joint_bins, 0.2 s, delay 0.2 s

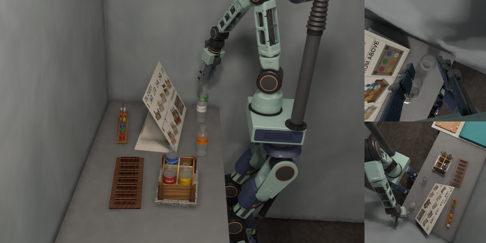R joints 13 9 -37 134 12 23 -8, 298 -307 191, 18 -23 -96, -78 -62 0, 49. Torso joints 380. Base. Camera 347 1666 1110, 3 -86 -51, -100 -5 4

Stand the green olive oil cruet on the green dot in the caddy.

139 141 135 120 141 137 115 91 128 128 128 128
